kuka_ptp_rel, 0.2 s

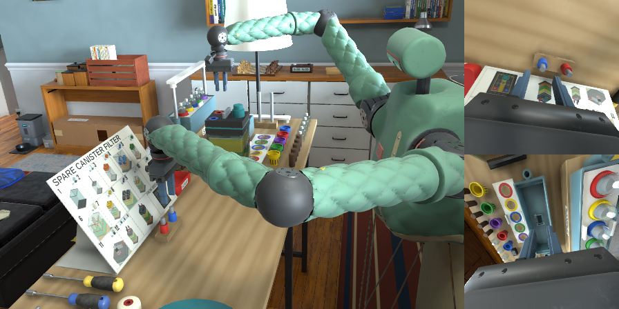R joints -11 121 20 105 -59 87 -49, 646 -536 276, 0 0 -100, 95 -31 0, 22. L joints 101 29 -94 89 -81 91 -140, 846 54 105, 0 0 -100, 33 94 0, 45. Torso joints 594. Base. Camera 699 1214 717, -4 -92 -39, -100 7 -5

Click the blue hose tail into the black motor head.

L: PTP_REL {A1 -0.85, A2 0.36, A3 -0.35, A4 0.79, A5 -0.75, A6 -0.82, A7 0.37}
L: GRIP(26.2)
